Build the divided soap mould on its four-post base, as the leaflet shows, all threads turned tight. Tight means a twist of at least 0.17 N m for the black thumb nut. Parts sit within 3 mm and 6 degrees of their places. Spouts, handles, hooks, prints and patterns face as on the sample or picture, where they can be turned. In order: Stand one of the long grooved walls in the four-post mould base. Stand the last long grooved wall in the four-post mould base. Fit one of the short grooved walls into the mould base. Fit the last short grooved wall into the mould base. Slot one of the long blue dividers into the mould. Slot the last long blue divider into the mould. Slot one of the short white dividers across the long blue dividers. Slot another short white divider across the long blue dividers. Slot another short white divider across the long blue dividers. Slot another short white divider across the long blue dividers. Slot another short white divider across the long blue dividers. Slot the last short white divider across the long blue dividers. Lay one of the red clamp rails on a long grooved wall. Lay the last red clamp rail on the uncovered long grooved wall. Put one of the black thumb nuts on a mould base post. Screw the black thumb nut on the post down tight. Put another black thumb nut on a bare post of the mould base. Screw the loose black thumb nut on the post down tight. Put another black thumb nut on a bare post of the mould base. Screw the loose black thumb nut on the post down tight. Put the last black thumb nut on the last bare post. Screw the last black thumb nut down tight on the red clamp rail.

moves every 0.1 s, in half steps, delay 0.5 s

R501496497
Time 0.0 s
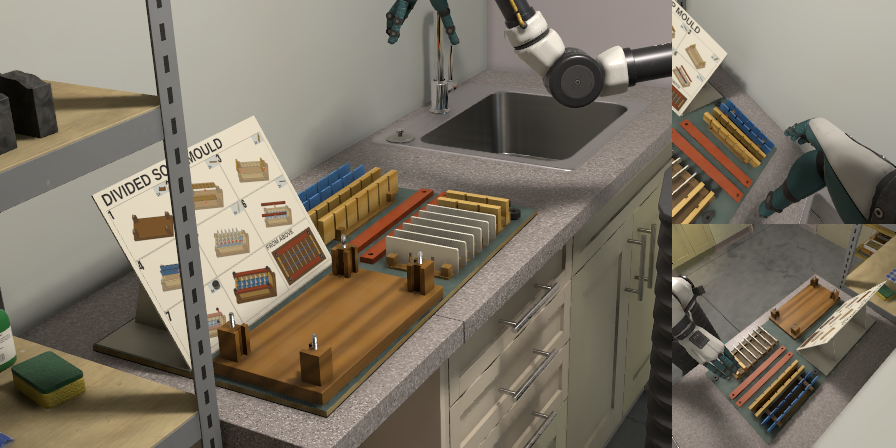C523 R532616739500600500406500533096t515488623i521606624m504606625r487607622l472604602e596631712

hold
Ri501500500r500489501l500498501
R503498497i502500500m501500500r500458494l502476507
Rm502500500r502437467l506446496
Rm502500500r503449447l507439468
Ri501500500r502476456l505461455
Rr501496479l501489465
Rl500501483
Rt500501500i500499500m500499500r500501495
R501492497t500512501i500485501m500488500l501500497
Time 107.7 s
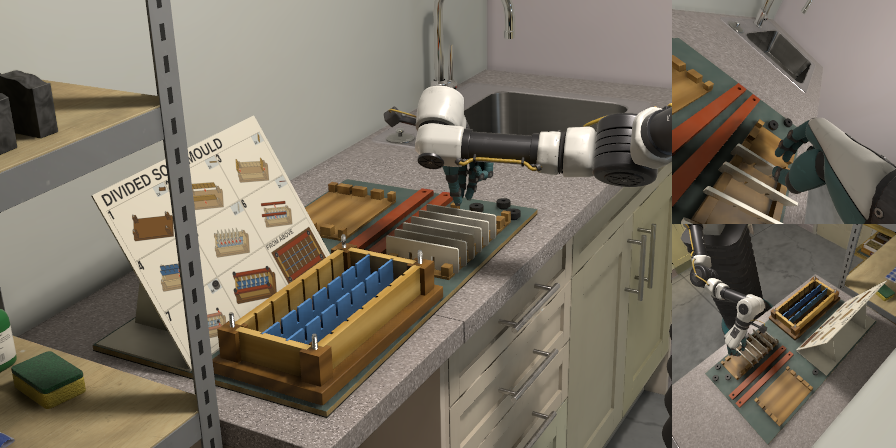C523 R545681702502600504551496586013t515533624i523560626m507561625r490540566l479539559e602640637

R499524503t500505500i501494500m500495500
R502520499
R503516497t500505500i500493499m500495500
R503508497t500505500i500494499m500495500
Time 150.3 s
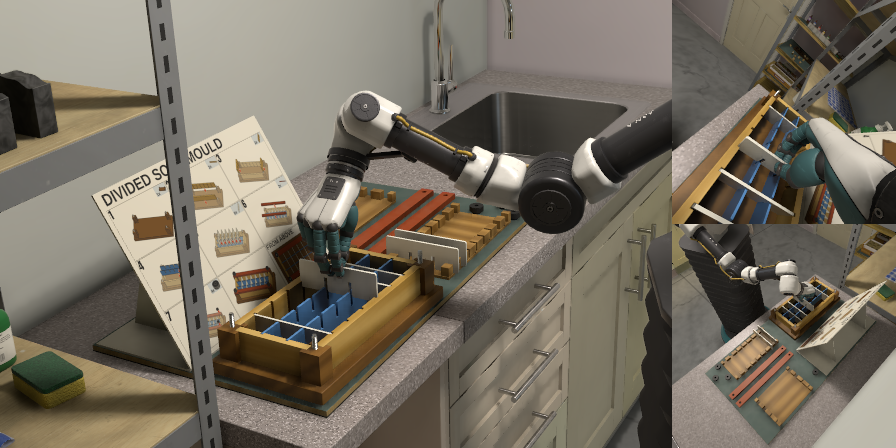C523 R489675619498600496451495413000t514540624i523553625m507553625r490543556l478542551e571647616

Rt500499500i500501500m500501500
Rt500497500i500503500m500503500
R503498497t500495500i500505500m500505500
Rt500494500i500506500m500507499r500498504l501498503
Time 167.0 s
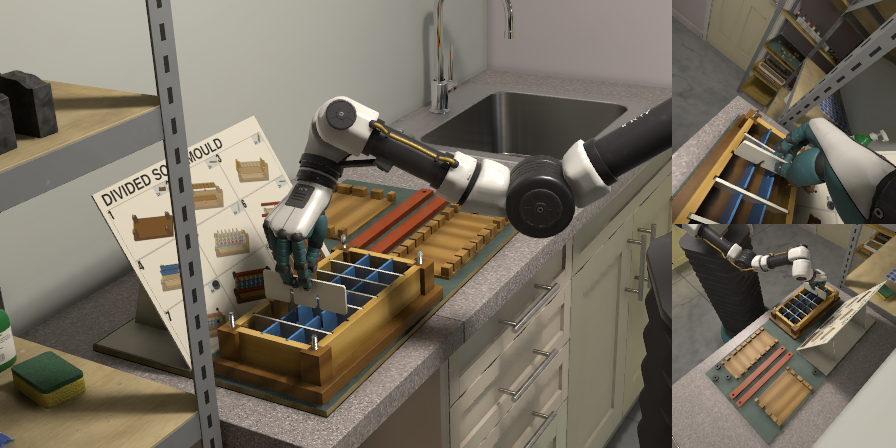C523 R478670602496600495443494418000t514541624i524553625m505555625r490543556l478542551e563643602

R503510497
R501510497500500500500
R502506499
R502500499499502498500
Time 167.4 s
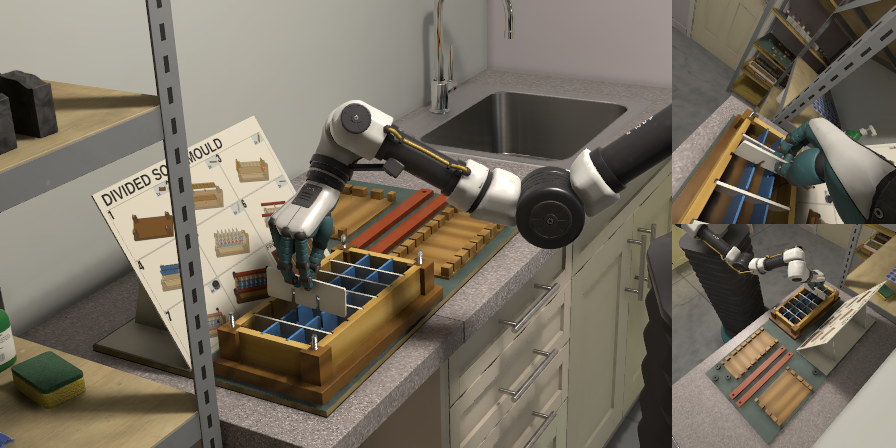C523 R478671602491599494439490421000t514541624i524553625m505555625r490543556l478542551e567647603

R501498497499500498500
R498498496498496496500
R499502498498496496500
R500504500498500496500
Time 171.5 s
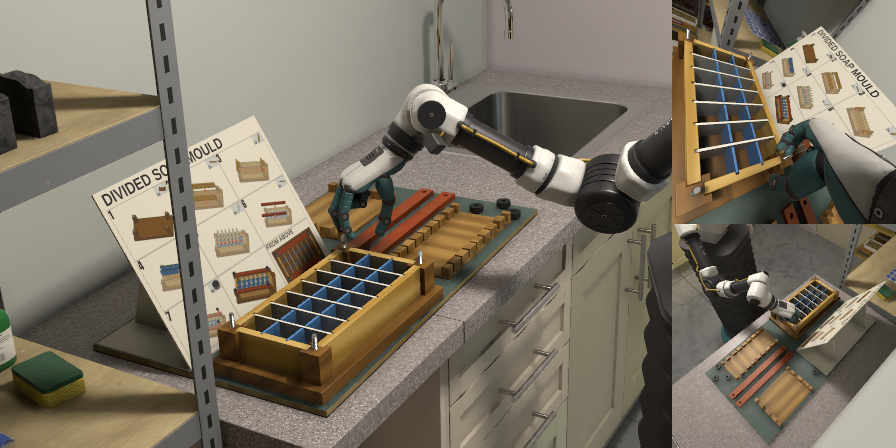C523 R502674656494600500402494481035t515522625i524572625m507572625r490540566l479539560e597656636

R539520605502536499500
R536522604501536497500
R532522600499536498500
R528518591499534498500
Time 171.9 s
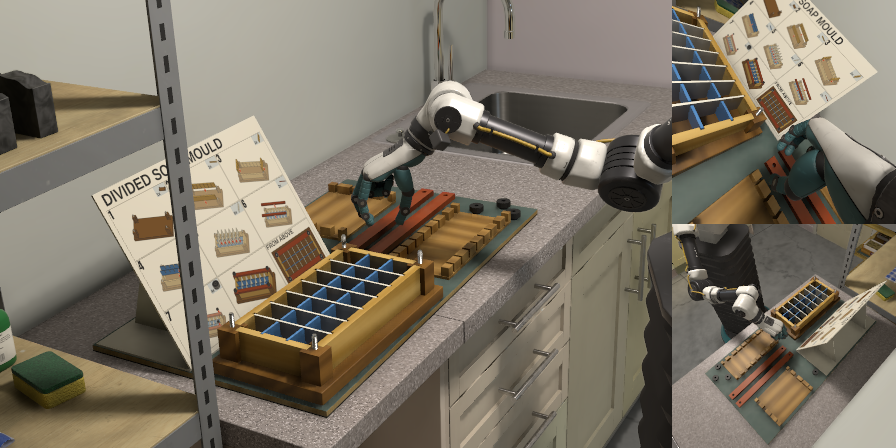C523 R510679677495600500400495508035t515522625i524572625m507572625r490540566l479539560e608652647

R519516566501526497500
R510516533502516499500
R503512507
R501504497
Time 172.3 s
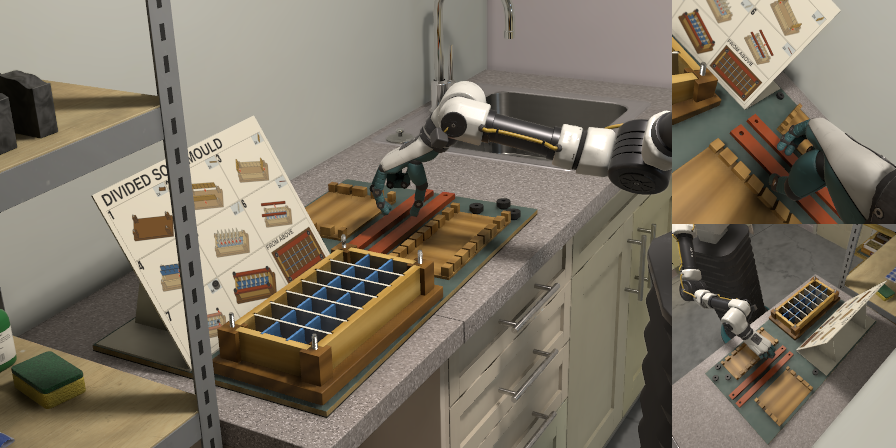C523 R518684699496600502406496533035t515522625i524572625m507572625r490540566l479539560e612648652

hold
hold
R501506497500502500500
R499516498
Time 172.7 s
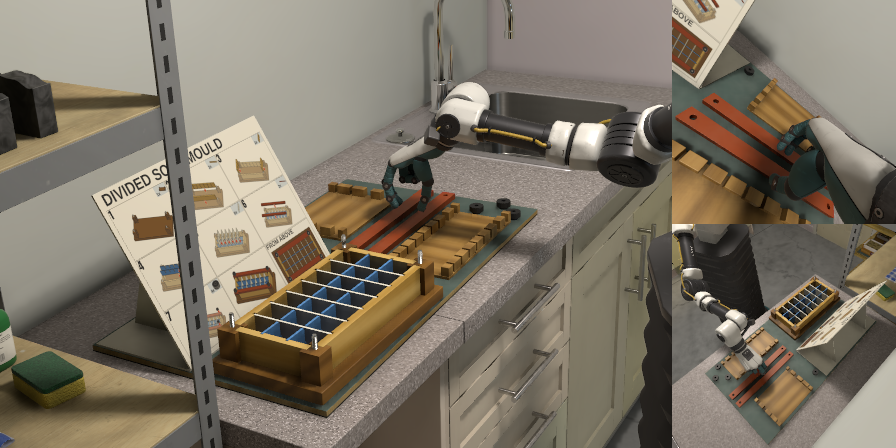C523 R522688714498600501413497549035t515522625i524572625m507572625r490540566l479539560e608645653

R499528498
R499532498t500506500i500495500m500495500
R501528497
R501518497i500495500m500495500
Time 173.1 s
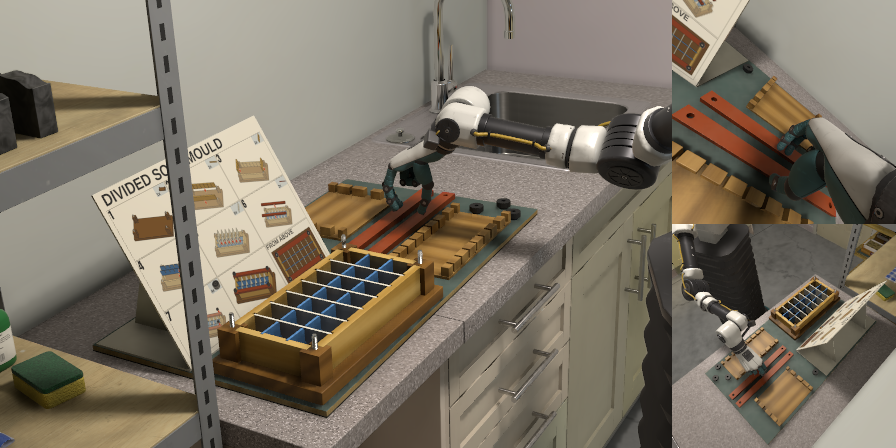C523 R522689714497600502414497550035t515522625i524572625m507572625r490540566l479539560e608646653

R501506497t499500500i500495500m500495500
Ri500495500m500501501
R503502497t500502499i499500500m500501500
Rt501510498i499499499m500498499r500500499l500501499
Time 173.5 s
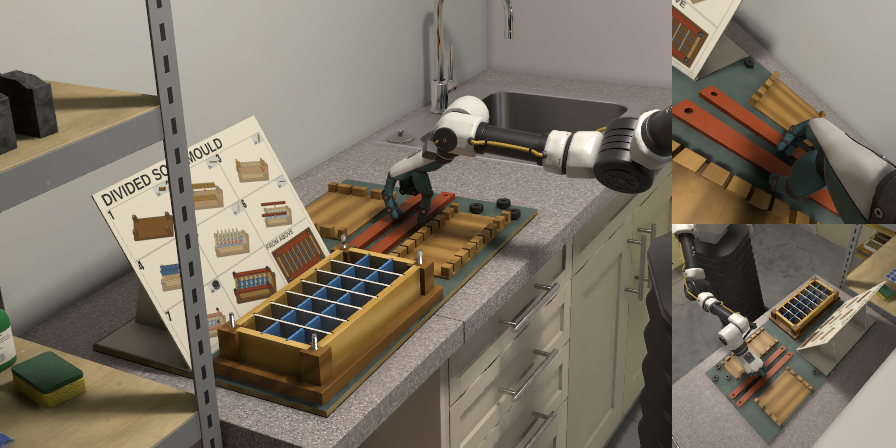C523 R521695714498600501414497551034t515523625i524571625m507571625r490540566l479539560e606647651

Rt502516496i499496498m500494497r500500497l501500497
R501500497t502518495i499492498m499492497
Rr500500497l501501497
R499494498r500500497l501501497
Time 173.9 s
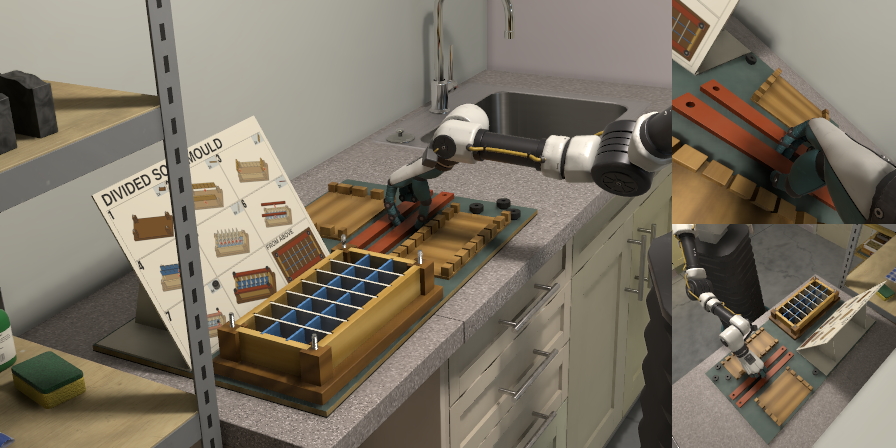C523 R521697714497600502414497551025t515525625i524565626m506566625r490540566l479539560e605648650

R500486496500502500500i499492498r500500497
R492474488500504500500t501516496r500500497l500500498
R482462475500506500500r500500497l500500498
R468454458500508500500
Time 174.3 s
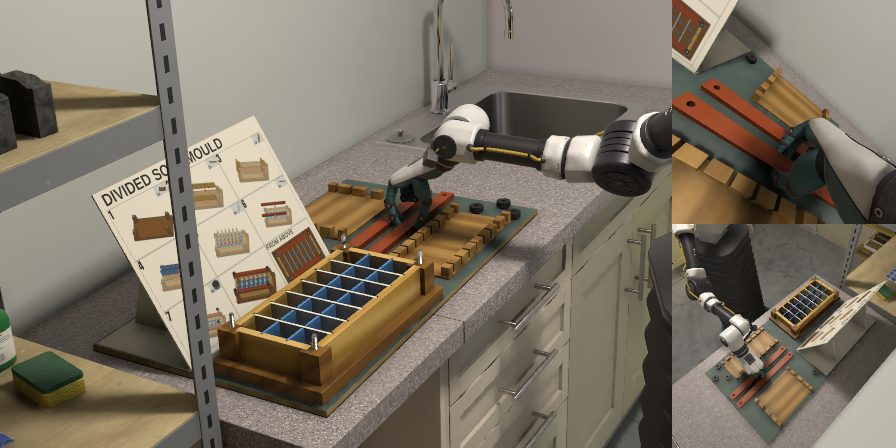C523 R522697714498600502414497551023t515528624i524566625m507566625r490540564l479539558e605648650

R455446439502512499500r500501498l500501498
R446444428502514499500
R442444425500514500500
R442448425500514500500r499501499l500501499
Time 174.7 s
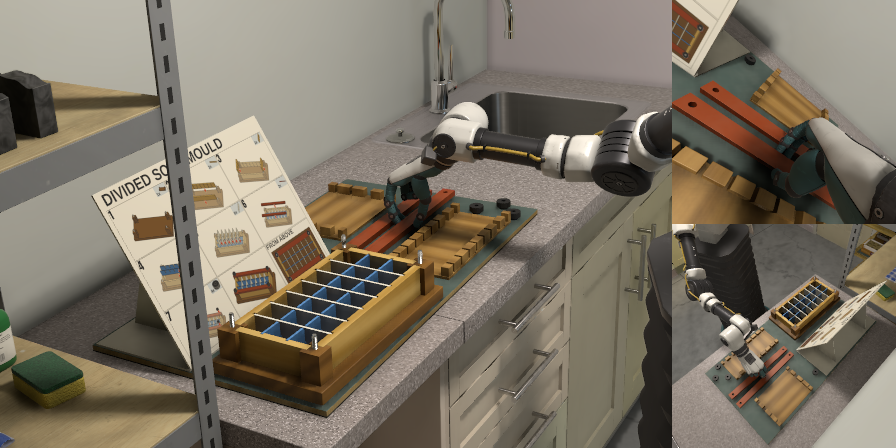C523 R521696714498600501415497552022t515529624i524566625m506566625r490540560l479540554e606648650

R444450424500516500500
R445450422500516500500
R444450420500516500500r500501499
R448452423500516500500
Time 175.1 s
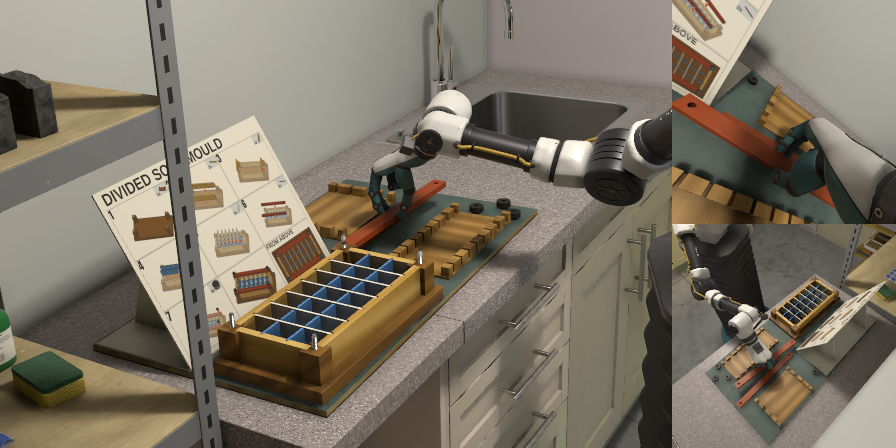C523 R512686703498600502419497558022t515529624i524566625m506566625r491540558l479541552e600650645

R450452424500516500500
R461458439500514500500
R473468455500510500500
R487480475
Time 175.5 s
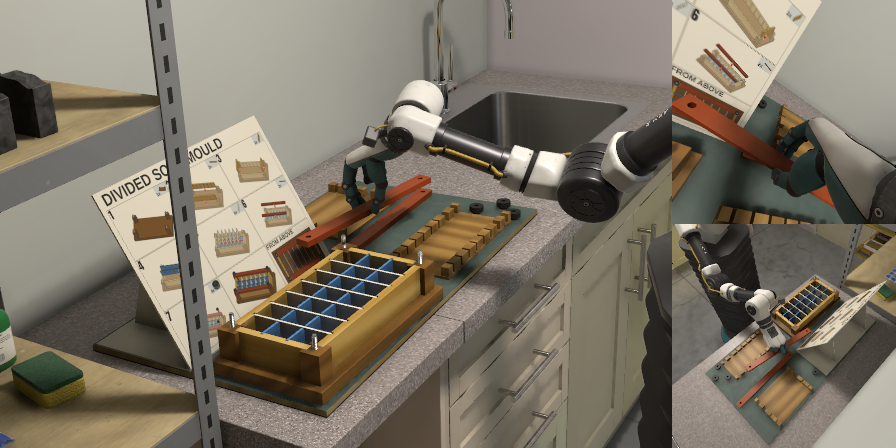C523 R501677688498600502426497567022t515529624i524566625m506566625r490541557l478542551e588652634

hold
R501494497
hold
hold
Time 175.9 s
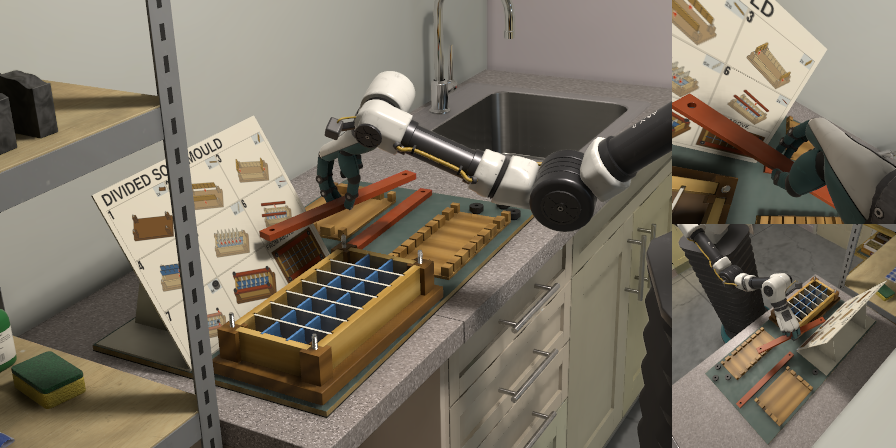C523 R490668674498600502434497575022t515529624i524566625m506566625r490542556l478542551e575649622

B499499501
B494497510
B485492526
B476486543
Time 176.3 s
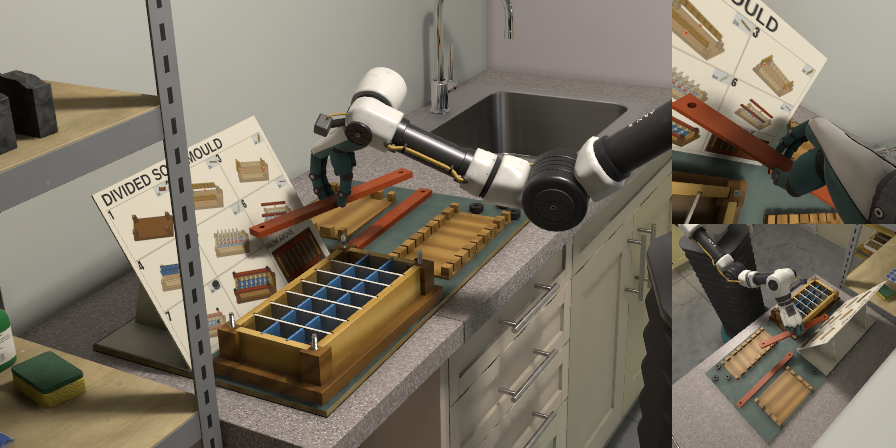C523 R488666671499600502435497576022t515529624i524566625m506566625r490542556l478542551e573648620

B468482556
B463479564
B463478565
B467481558
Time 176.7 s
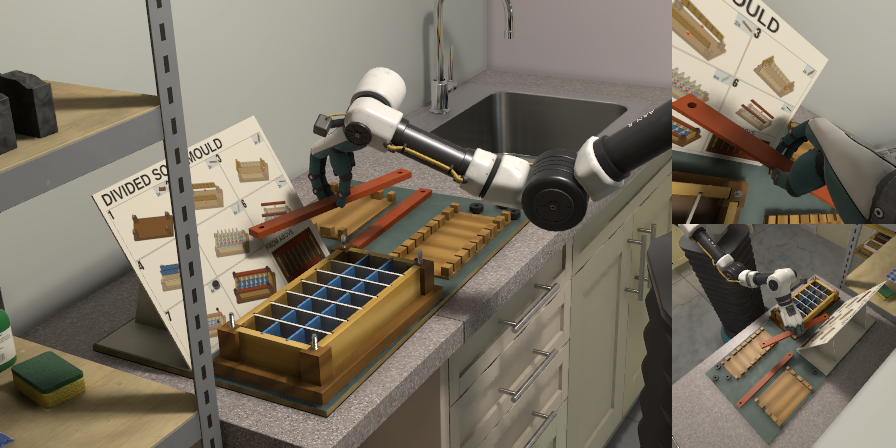C523 R487666670499600502434497575022t515529624i524566625m506566625r490542556l478542551e573648620

B473485547
B483490531
hold
hold
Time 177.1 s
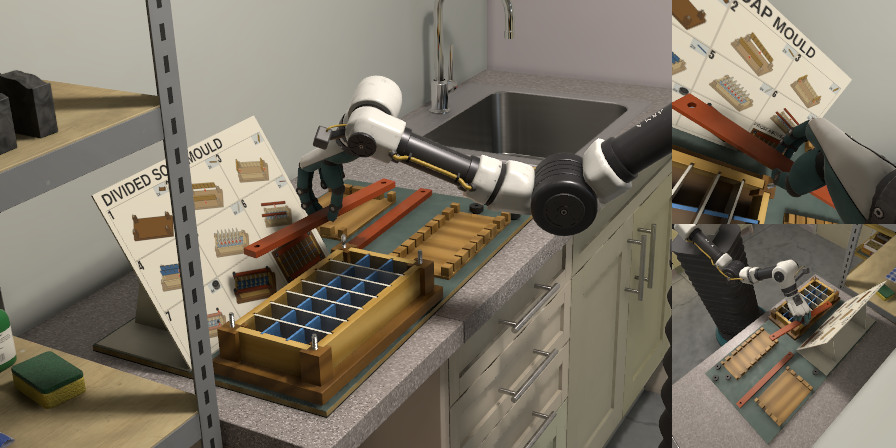C523 R484666653498600502424497564022t515529624i524566625m506566625r490542556l478542551e576648617

hold
hold
Rt500515496m500493498r500501499
hold
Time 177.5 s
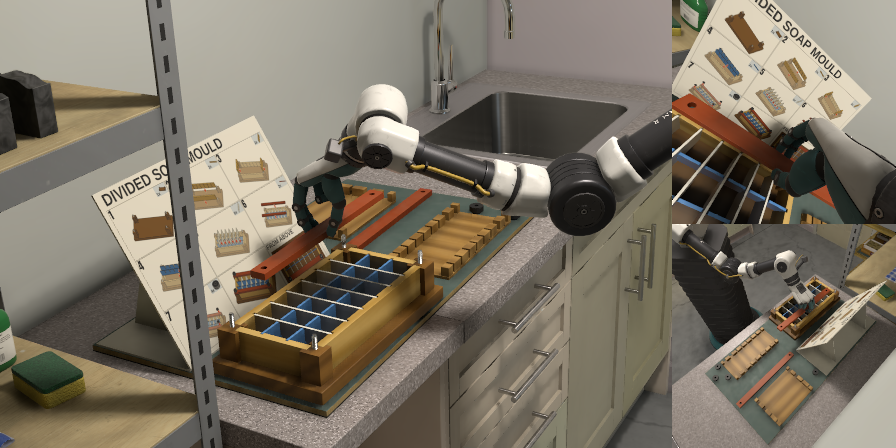C523 R483665638497600502415497553022t515529624i524566625m506566625r490542556l478542551e578647613

hold
hold
hold
hold
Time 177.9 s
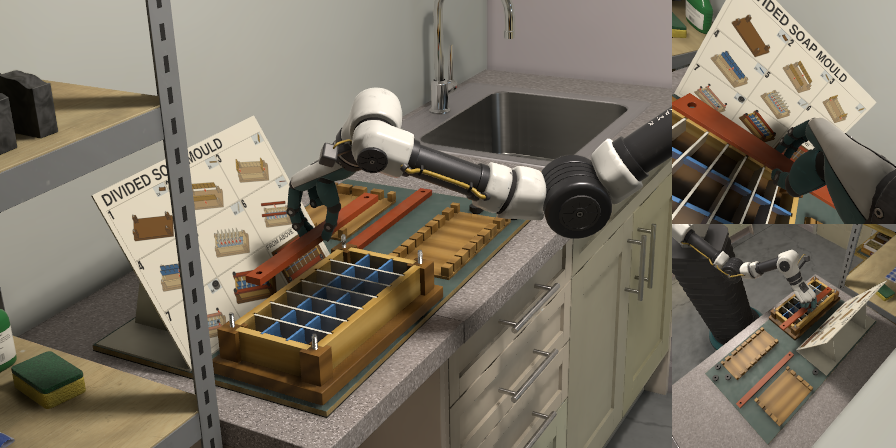C523 R481666636498600502415497553022t515529624i524566625m506566625r490542556l478542551e578647613

R501496497
R496498491
R486500480498502501500
R468504459
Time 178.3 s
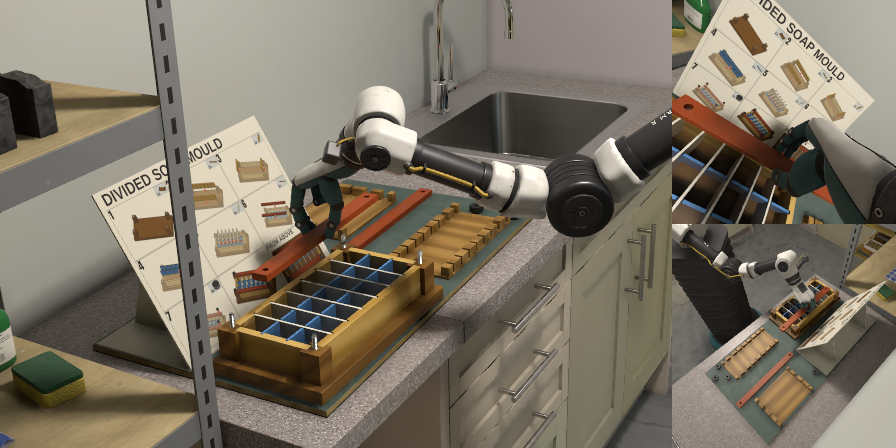C523 R482666637498600502415497553022t514529624i524565625m506566625r490543556l478542551e578648613

R456508445500504500500
R456512441t502515495i499492497
R466512454500502500500
R482512475
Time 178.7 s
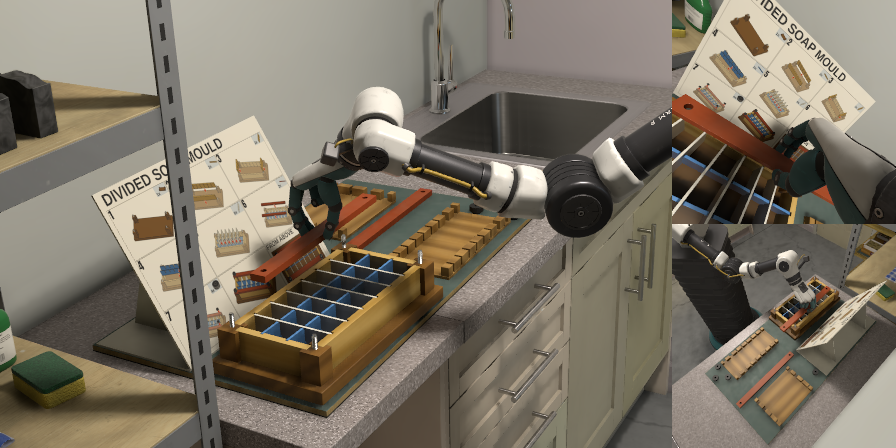C523 R482666637498600502415497553022t514529624i524565625m506566625r490543556l478542551e578647613

R496512491
R504508498
R504502500
hold
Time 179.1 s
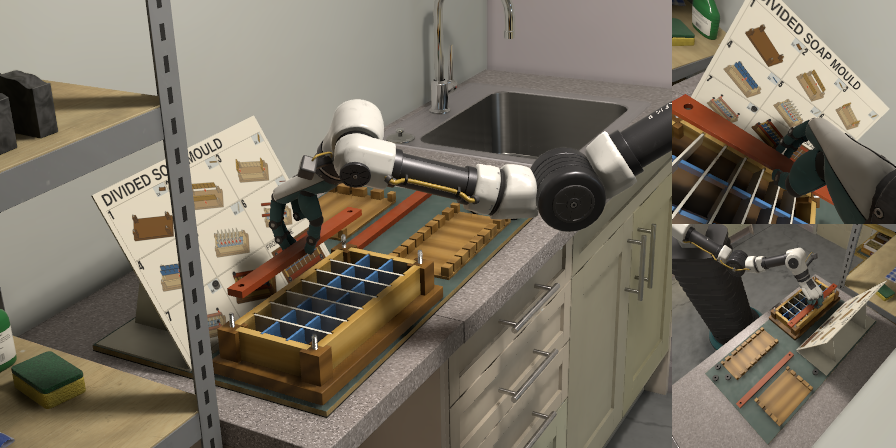C523 R474669627498600501416498555022t514529624i524565625m506566625r490543556l478542551e573641605

hold
R503498497502500499500
R504500498505500496500
R504504498t503515496i499492498m500492497
